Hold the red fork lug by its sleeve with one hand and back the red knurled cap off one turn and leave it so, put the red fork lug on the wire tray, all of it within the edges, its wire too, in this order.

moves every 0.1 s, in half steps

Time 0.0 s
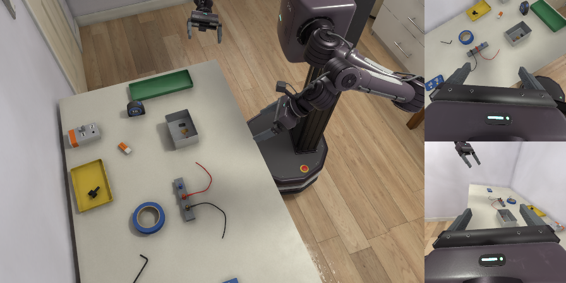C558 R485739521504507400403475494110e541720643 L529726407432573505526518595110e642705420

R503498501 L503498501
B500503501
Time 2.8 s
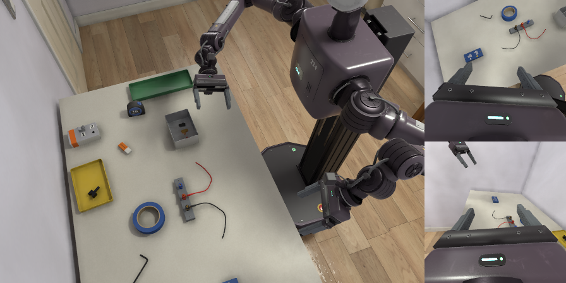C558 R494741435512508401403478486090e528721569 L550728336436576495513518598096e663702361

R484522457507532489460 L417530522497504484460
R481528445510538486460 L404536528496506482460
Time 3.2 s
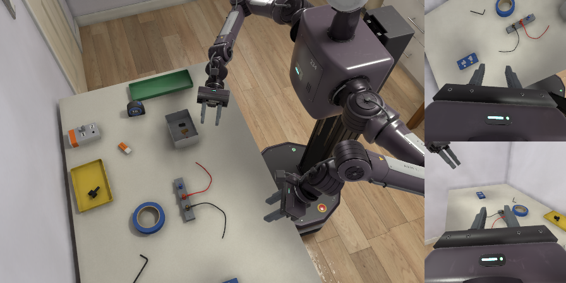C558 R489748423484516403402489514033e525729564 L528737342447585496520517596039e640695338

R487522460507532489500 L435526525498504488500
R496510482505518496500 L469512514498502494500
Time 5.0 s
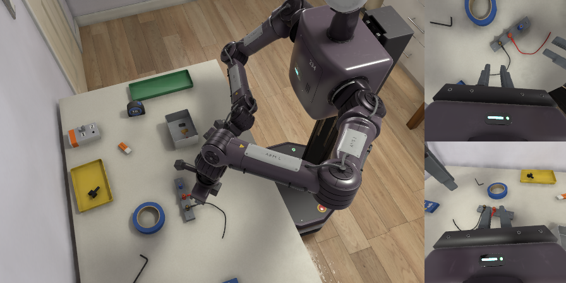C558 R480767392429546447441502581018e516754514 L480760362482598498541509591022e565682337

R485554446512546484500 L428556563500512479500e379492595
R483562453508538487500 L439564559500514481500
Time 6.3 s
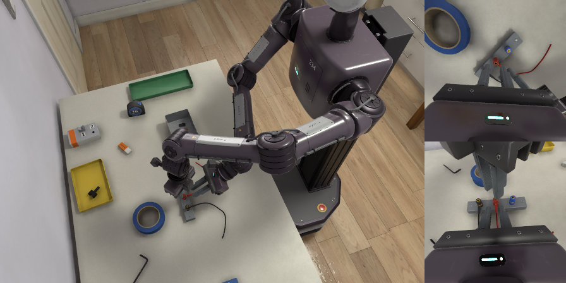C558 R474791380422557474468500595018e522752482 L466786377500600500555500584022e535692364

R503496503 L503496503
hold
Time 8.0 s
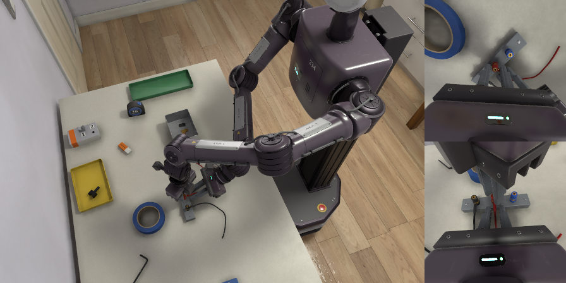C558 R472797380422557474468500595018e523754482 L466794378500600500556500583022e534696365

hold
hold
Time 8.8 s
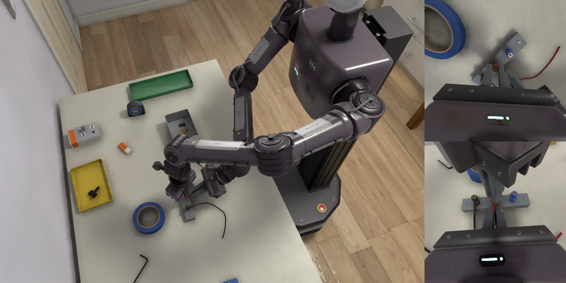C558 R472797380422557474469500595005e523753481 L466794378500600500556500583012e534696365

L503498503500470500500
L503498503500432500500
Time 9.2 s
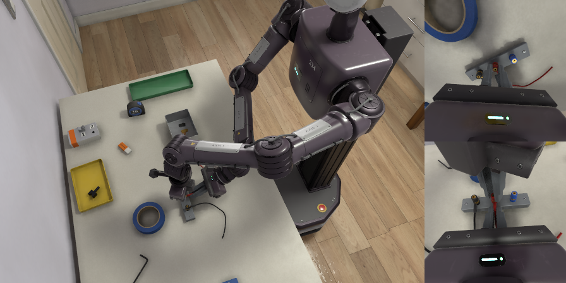C558 R472797380422557474469500595005e523753481 L466794378500600500514500599012e535699364

L503498503501392502500
L503498503500390500500e494512508
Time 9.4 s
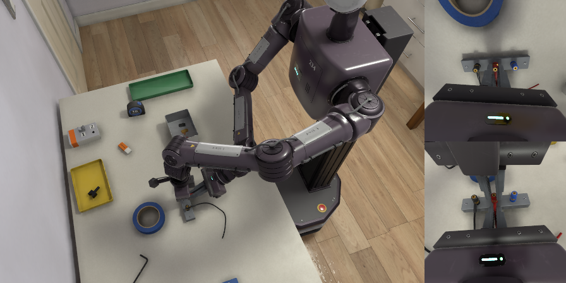C558 R472797380422557474469500595005e523753481 L466794378500600500473500596012e535701363

L503498503500392500500e495504510
L503498503500392500500e497502509
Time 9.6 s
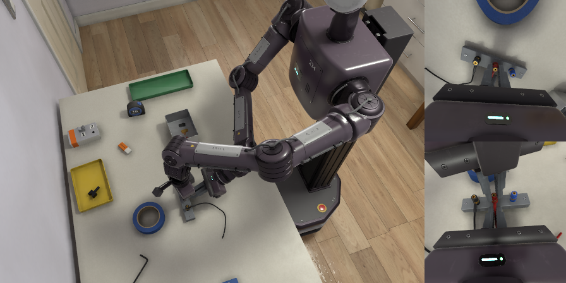C558 R472797380422557474469500595005e523754481 L466794378500600500437500577012e535701364

L503498503500392500500e495500510
L503498503500392500500e497504509
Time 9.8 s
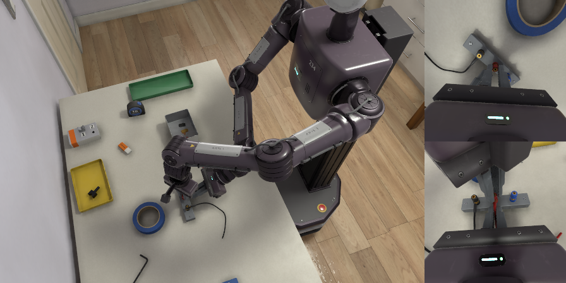C558 R472797380422557474469500595005e523754481 L466794378500600500411500545012e535701364

L503498503500392500500e497504505
Re503502497 L503498503500392500500e496500508
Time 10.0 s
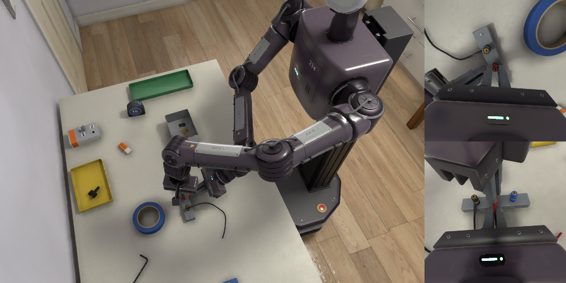C558 R472797380422557474469500595005e523755482 L466794378500600500400500506012e535701364

L503498503500392500500e494502508
R501498502500500500500 L505498503500392500500e496504508
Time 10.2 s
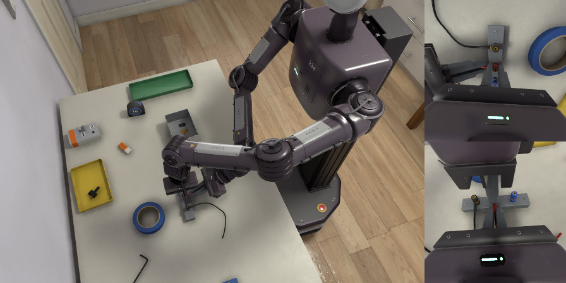C558 R472797380422558474469500595005e523754482 L466794378500600500406500465012e535701364

L505498503500396500500e498506507
L505498503500406500500
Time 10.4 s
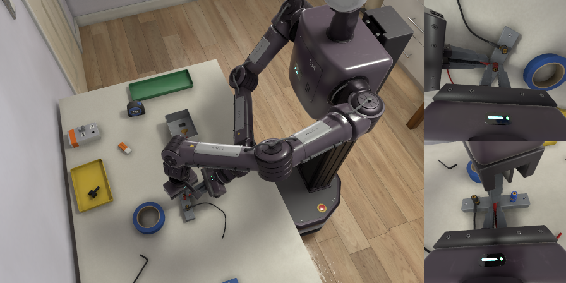C558 R472797380422557474469500595005e524753481 L466794378500600500427500431012e535701364

L505498503500440500500
L505498503500476500500
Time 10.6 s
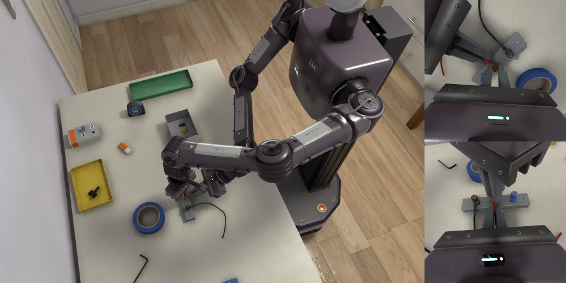C558 R472797380422557474469500595005e524753481 L466794378500600500447500415012e535702364

hold
hold
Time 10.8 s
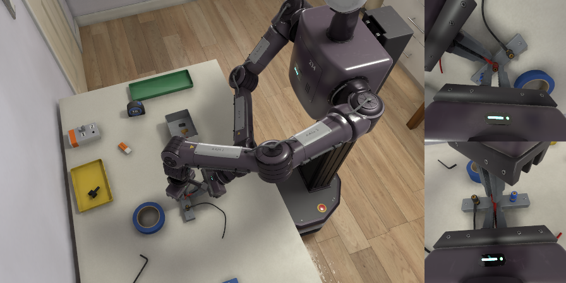C558 R472797380422557474469500595005e524753481 L466794378500600500449500414012e535702364

L505498503500502500510
L505498503500502500507
hold
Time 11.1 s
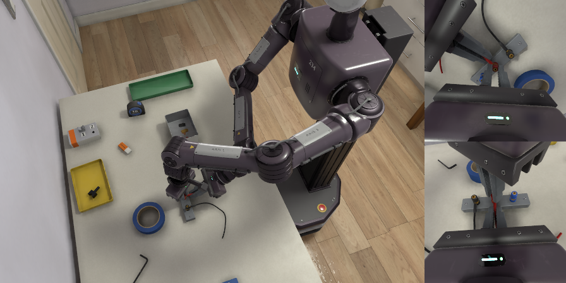C558 R472797380422557474469500595005e524753481 L466794378500600500449500414015e535702363

hold
L501498502500516500500e494492513
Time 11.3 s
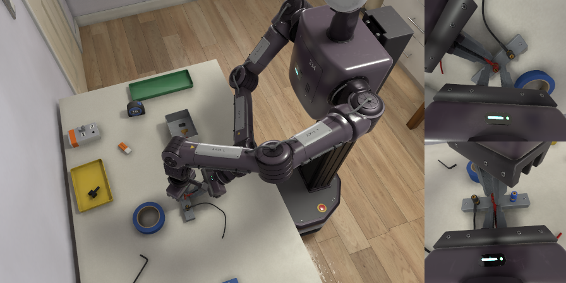C558 R472797380422557474469500595005e524753481 L466794378500600500449500414020e535702363

L501498502500550500500
L503496503500582500500
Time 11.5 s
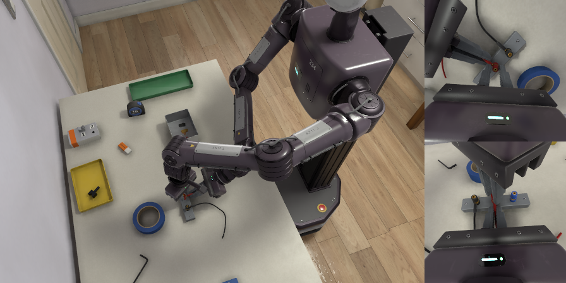C558 R472797380422557475469500595005e524753481 L466794378500600500435500424019e535701364

L503498503500600500500
L503498501500606500500
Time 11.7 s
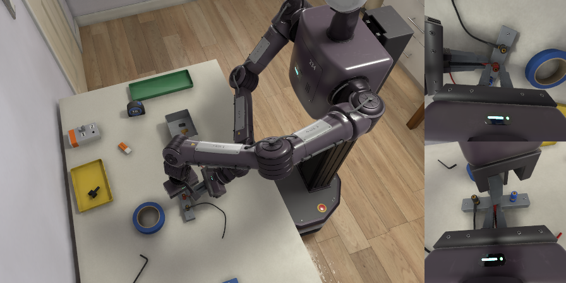C558 R472797380422557474469500595005e524753481 L466794378500600500411500454019e535699364

L503498501500608500500
L501496502500608500500e494478513
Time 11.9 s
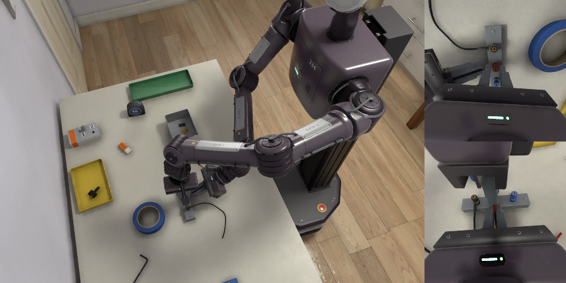C558 R472797380422557475469500595005e524753481 L466794378500600500400500493019e534697365

L503498503498608501500
L503498503498608501500e495490512
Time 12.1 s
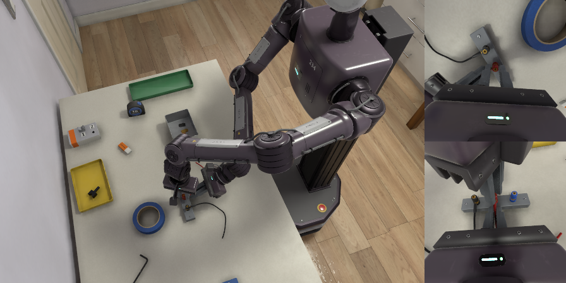C558 R472797380422557475469500595005e524753481 L466794378500600500406500534019e534694366

L503498501500608500500e496502508
L503498501500608500500e496506508
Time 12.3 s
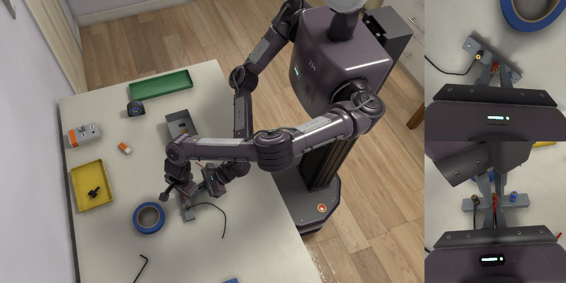C558 R472797380422557474469500595005e524754481 L466794378500600500428500569019e534693366

L503498501500608500500e496506508
L503498503500608500500e496508508
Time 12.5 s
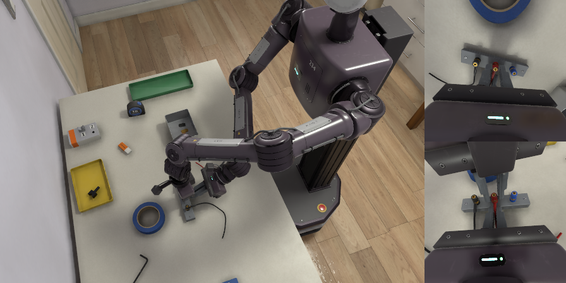C558 R472797380422557475469500595005e523754481 L466794378500600500462500593019e534693366

L501496502500608500500e497506503
L503498501500606500500e497506503
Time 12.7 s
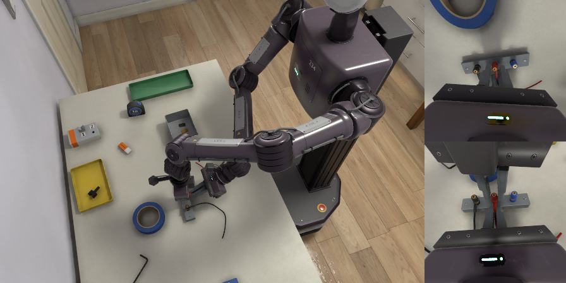C558 R472797380422557474469500595005e524754481 L466793378500600500503500600019e534693366

L503498501500598500500
L503500503500578500500e496504508
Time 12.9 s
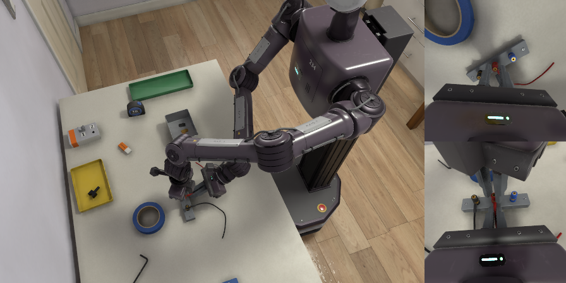C558 R472797380422557475469500595005e524753481 L466794378500600500539500592019e534693366

L501498504500542500500
L503498501
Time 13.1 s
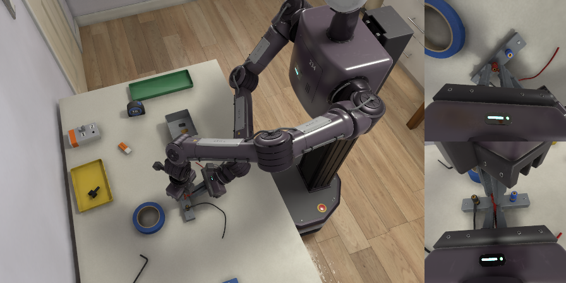C558 R472797380422557474469500595005e524754481 L466794378500600500555500583019e534693366

hold
hold
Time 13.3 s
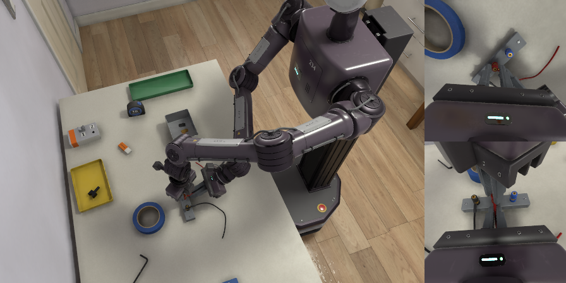C558 R472797380422557475469500595005e524754481 L466794378500600500556500583019e534693366

L503498503500500500480
hold
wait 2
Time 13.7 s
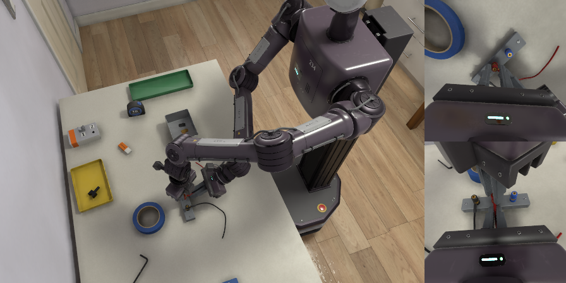C558 R472797380422557475469500595005e524754481 L466794378500600500556500583019e534693366

hold
L503498503
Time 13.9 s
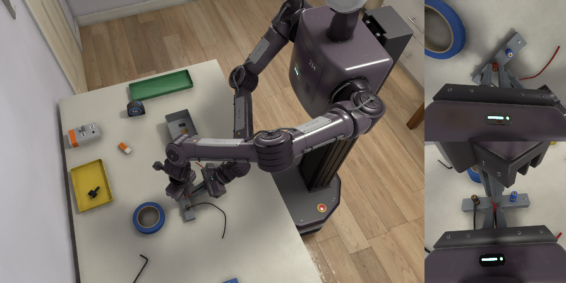C558 R472797380422557475469500595005e524754481 L466794378500600500556500583013e534693366

L503498503500486500500
L503498503500450500500
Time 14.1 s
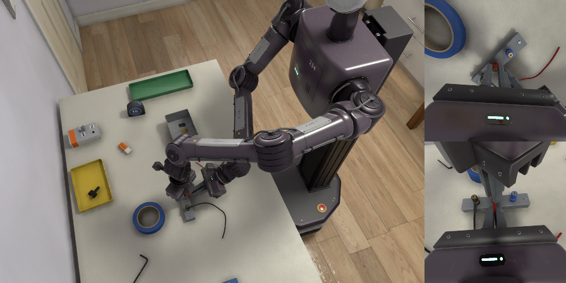C558 R472797380422557475469500595005e524754481 L466794378500600500552500585013e534693366

L503498503500418500500
L503498503500400500500
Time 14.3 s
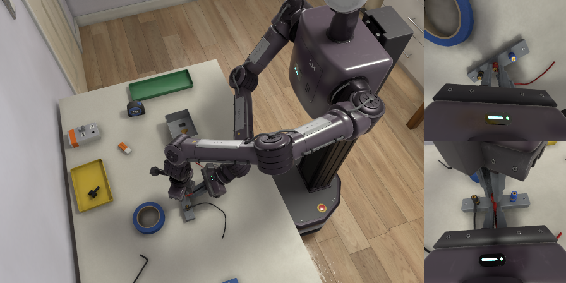C558 R472797380422557475469500595005e524754481 L466794378500600500524500597013e534695365

L503498503500392500500
L503498503500392500500
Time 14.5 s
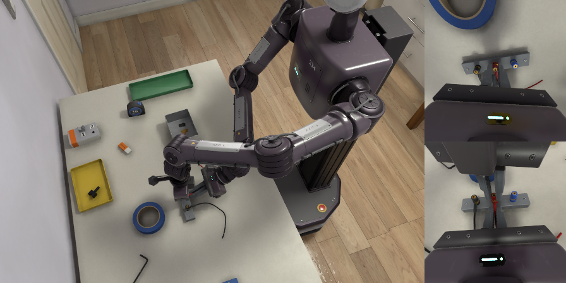C558 R472797380422557475469500595005e524754481 L466794378500600500483500599013e535698364

L503498503500392500500
L503498503500392500500e498514507
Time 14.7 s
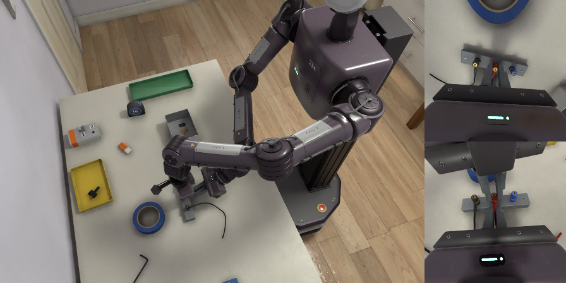C558 R472797380422557475469500595005e524754481 L466794378500600500445500583013e535701364

L503498503500392500500e496506508
Re504500499 L503498503500392500500e497504505
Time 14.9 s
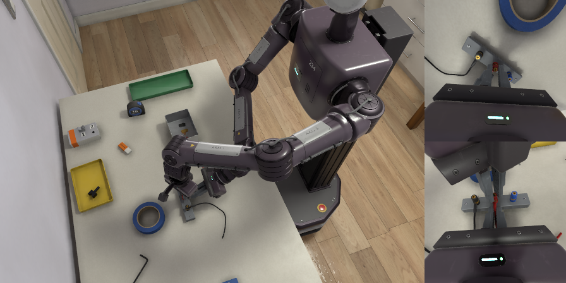C558 R472797380422557474469500595005e523754481 L466794378500600500416500554013e535701364

L503498503500392500500e496504508
Re505498496 L503498503500392500500e495502506
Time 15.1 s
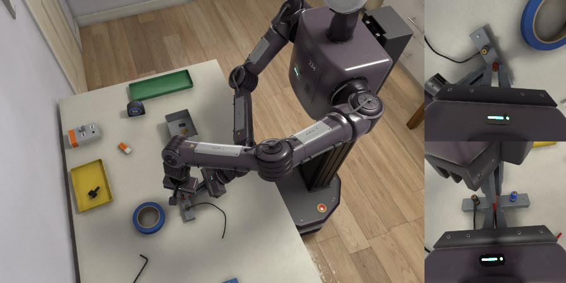C558 R472797380422558475469500595005e523754481 L466793378500600500401500516013e535701364

L503498503500392500500e496502508
Re506496498 L505498503500392500500e497502505
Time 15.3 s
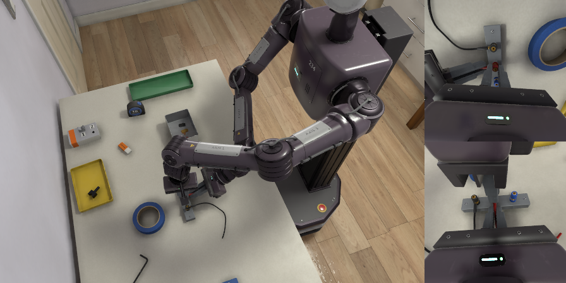C558 R472797380422558475469500595005e523754481 L466793378500600500403500475013e535701364

L505498503498394501500
L505498503500400500500e498504507
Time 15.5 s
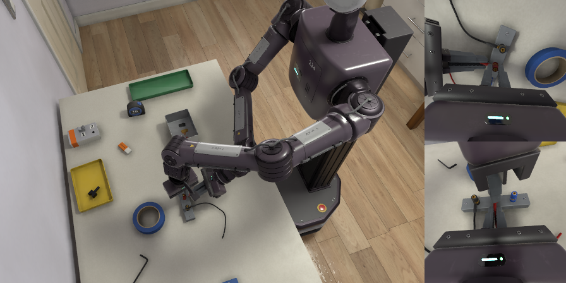C558 R472797380422558475469500595005e524754481 L465793378500600500421500438013e535702364

L505498503500420500500
L505498503500460500500
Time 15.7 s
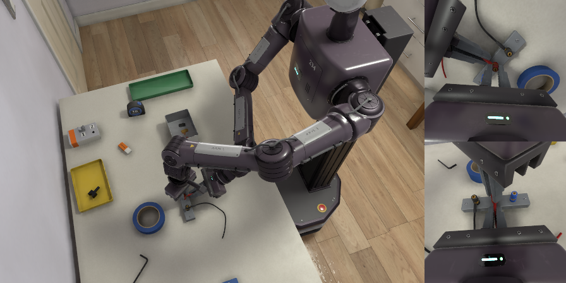C558 R472797380422557475469500595005e524754481 L465793378500600500445500417013e535702364

hold
hold
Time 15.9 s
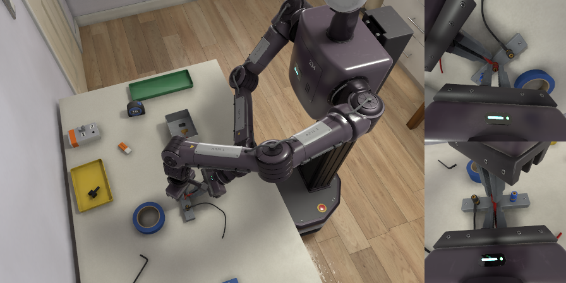C558 R472797380422557475469500595005e524754481 L465793378500600500449500414013e535702363

L505498503500500500510
L505498503500500500508
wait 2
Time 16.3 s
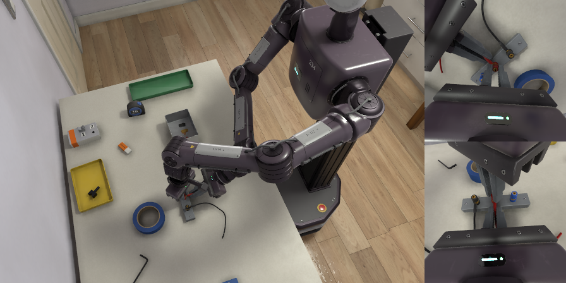C558 R472797380422557475469500595005e524754481 L465793378499600500449500414013e535702363

hold
hold
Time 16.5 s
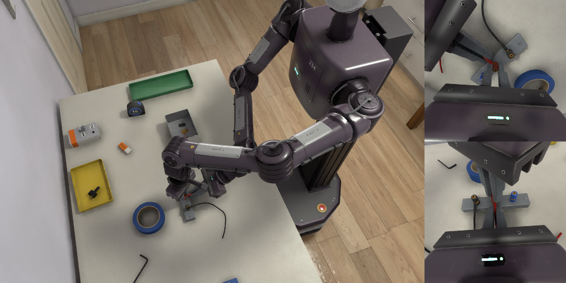C558 R472797380422557475469500595005e524754481 L465793378499600500449500414014e535702363

hold
hold
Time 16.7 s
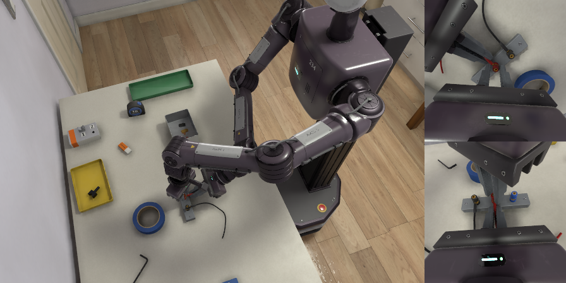C558 R472797380422557474469500595005e524754481 L466793378500600500449500414021e535702363

hold
R504498505 L503488501e497484509
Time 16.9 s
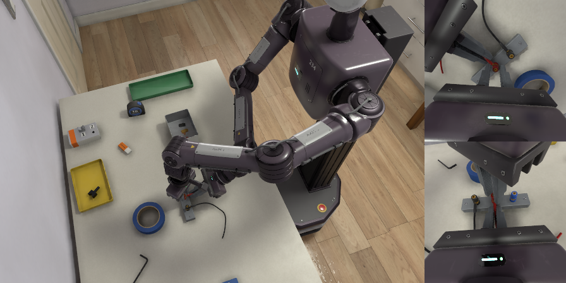C558 R472797380422557475469500595005e524754481 L466793378500600500449500414021e535702363

R508496506 L503474501e496470508
R515496508 L506452494496504501500
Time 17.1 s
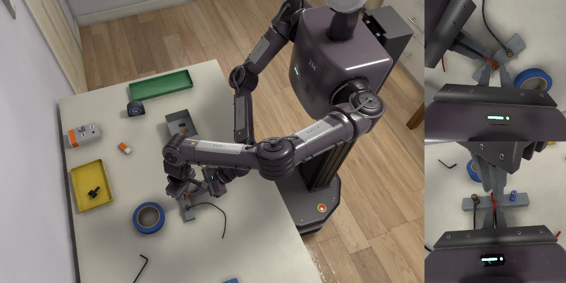C558 R473797380422557474469500595005e524754482 L466790378500600500448499414021e535698363

R518498509 L515438483495510504500
R517498507 L524438463492518507500
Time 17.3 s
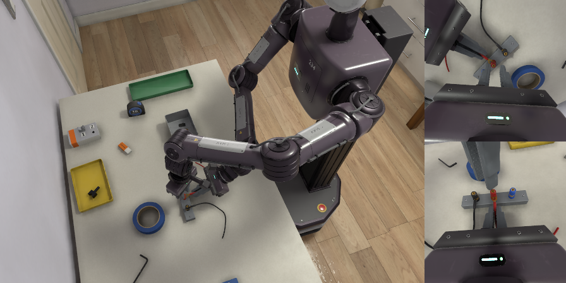C558 R474797381422557474469500595005e523754482 L468783375497600497444496417021e538694360

R516496505 L533452445488526508500
R512488505 L535460438486530509500
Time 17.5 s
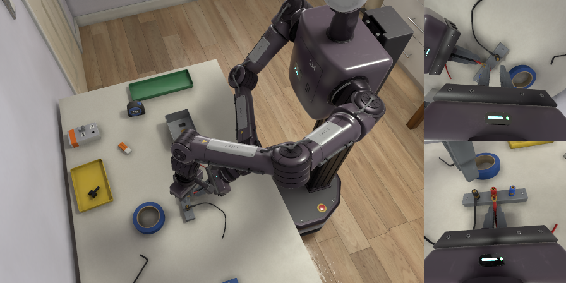C558 R476797381422557475469500595005e523754483 L471778368494600493436490424021e543690354

R506476505500502500500 L535462438487532511500
R502452508500506500500 L535462438485532511500
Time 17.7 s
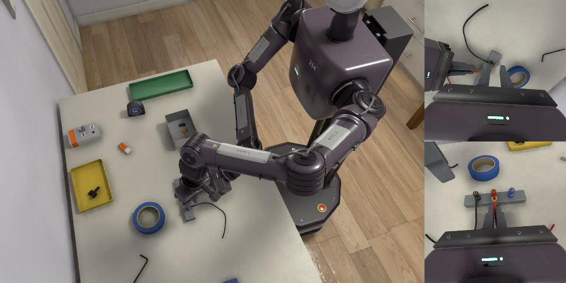C558 R476794382422557476470500595005e522753483 L475774361488599488427483433021e549687348

R503428510499508498500 L535464438484530509500
R497412522499510498500 L536462440484530509500
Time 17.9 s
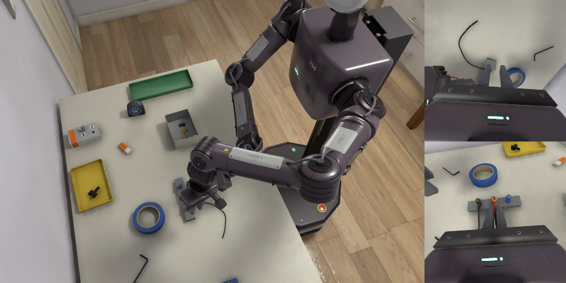C558 R477785383422558478473500596005e519751483 L479770354483597484421477443021e556685342

R489408537499512498500 L536462440485532511500
R482408548499514496500 L535462438487532511500
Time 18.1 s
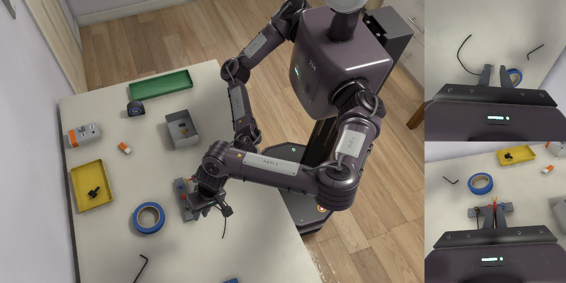C558 R475775387421559481477501597005e515747485 L483766347476595481416470455021e565683337

R478412555501516496500 L535462438487530511500
R473422567501516496500 L531466446486528509500
